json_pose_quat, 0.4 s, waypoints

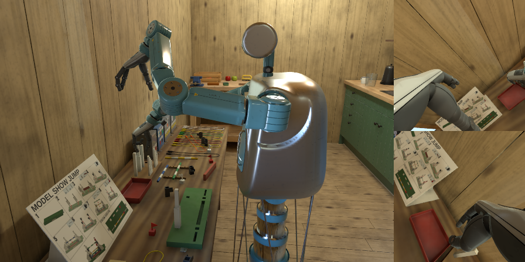R 606 -164 214, 0 0 -100, 93 36 0, 13, tips 15 27 124, 16 67 125, 7 43 74. L 541 40 547, 0 0 -100, -100 0 0, 96, tips 15 12 123, 21 -106 124, 4 -106 125. Base. Camera 152 1129 725, 14 -94 -30, -99 -14 -1
{"right": {"position": [0.606, -0.164, 0.214], "rotation": [0.002, -0.567, -0.824, 0.000], "gripper": 0.013, "thumb": [0.015, 0.027, 0.124], "index": [0.016, 0.067, 0.125], "middle": [0.007, 0.043, 0.074]}, "left": {"position": [0.541, 0.040, 0.547], "rotation": [0.000, 0.707, -0.707, 0.000], "gripper": 0.096, "thumb": [0.015, 0.012, 0.123], "index": [0.021, -0.106, 0.124], "middle": [0.004, -0.106, 0.125]}, "base": [0.000, 0.000, 0.000]}

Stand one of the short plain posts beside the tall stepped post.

{"right": {"position": [0.685, -0.271, 0.176], "rotation": [-0.001, -0.708, -0.706, 0.001], "index": [0.015, 0.066, 0.125]}}
